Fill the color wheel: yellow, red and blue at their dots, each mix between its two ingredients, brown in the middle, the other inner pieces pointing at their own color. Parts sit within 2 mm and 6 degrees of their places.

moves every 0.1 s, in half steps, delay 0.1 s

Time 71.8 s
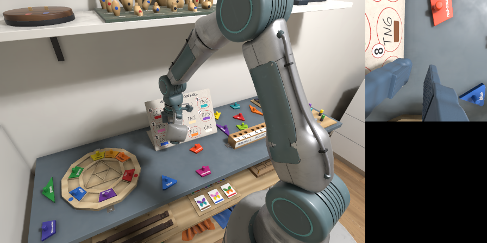C536 R498643413500600497521497402022e537512359

R583520518500508498500
R563522513500506498500
R544520508500504498500
R526514503
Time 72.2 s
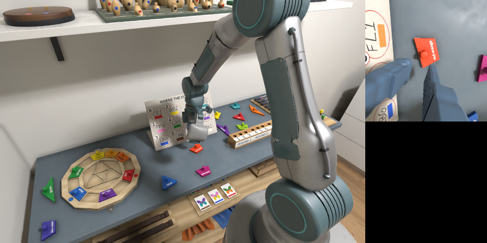C536 R514648417500600496515496401022e543512363

hold
hold
hold
R500518496
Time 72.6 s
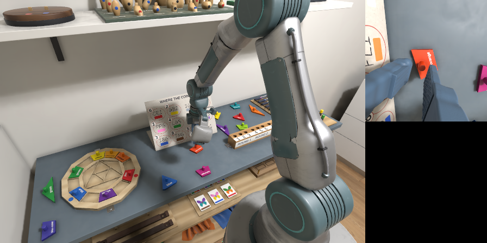C536 R516649417500600496515496401022e543513364

R502538496
R502544496
R500532498
R500518496
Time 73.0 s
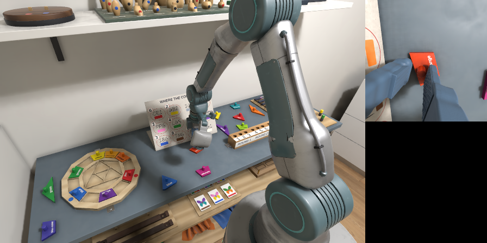C536 R516656417500600496515496401022e541516368

hold
hold
R500498496500502500487
hold
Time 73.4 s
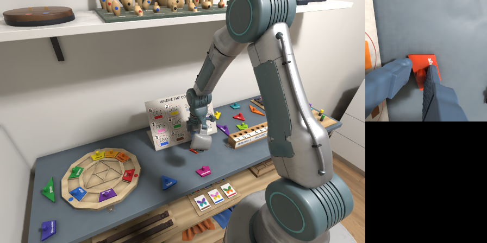C536 R516658417500600496515496401022e540517369

hold
hold
R500496498
R500476498500500500497
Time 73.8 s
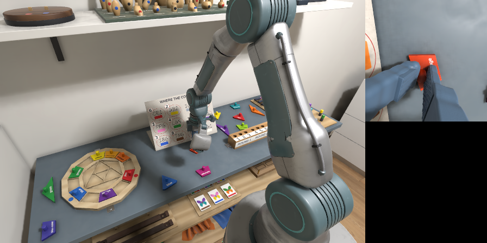C536 R516658417500600496514496401011e540517369

R496452496502502500506
R477438489502518500500
R451440482500538498500
R423458474500554498500
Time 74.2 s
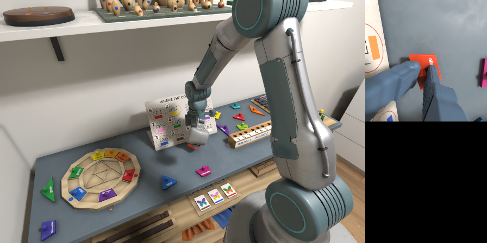C536 R513649415500600497505497400011e542513364

R405478469500564500500
R404492465500570502500
R408496467500570502500
R413498468500570502500
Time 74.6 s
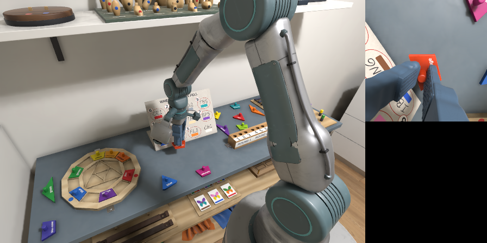C536 R494645409500600497458497409011e535512358

R415498470502570502500
R415498470502570502500
R413498470500570502500
R411498470500570502500
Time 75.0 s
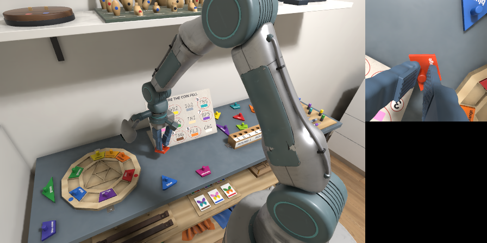C536 R476645403499600498419498442011e527514355

R411500470502570502500
R409500467502566502500
R409504467502560502500
R421516474500550502500
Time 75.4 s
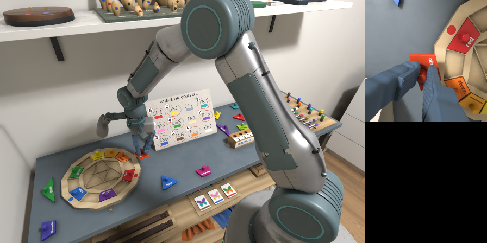C536 R454645395498600500400498493011e514520352

R441528479500536502500
R471532489500520502500
R492526496
R502514500
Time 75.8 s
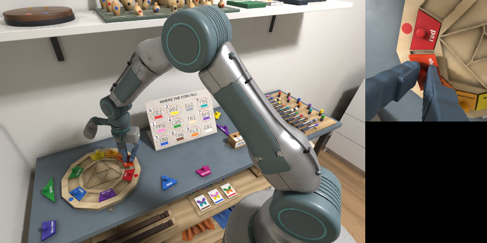C536 R446651392498600500401498510011e508524352

hold
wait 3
R504498500
hold
R504496500
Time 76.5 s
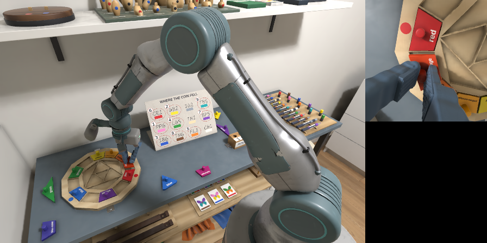C536 R446653393497600500401497510011e507525353

R504496500
hold
hold
R500504500502500502500
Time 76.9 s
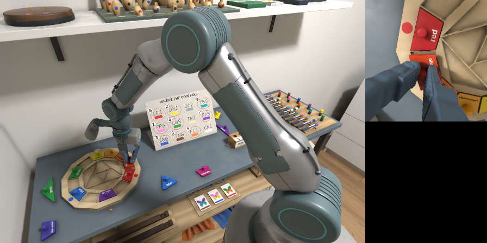C536 R446652393497600500401497510011e508525353

R500510500
R502512498500500502500
R502512498
R502510500
